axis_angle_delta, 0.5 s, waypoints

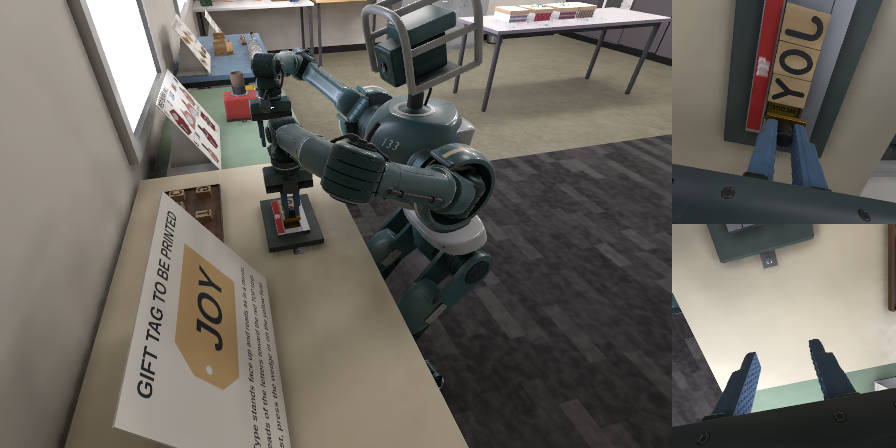R 328 -260 985, 1 0 -100, 99 -12 1, 50. L 356 4 914, 0 0 -100, -99 11 0, 15. Base. Camera 524 775 1463, -28 -75 -60, -93 36 -1

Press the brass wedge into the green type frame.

right position: 0.0 0.0 0.0; rotation: -0.30 -0.93 -0.20 0.1
left position: 0.1 -0.4 -0.8; rotation: -0.87 -0.14 0.48 0.3; gripper: 0.8
base: 0.0 0.0 0.0
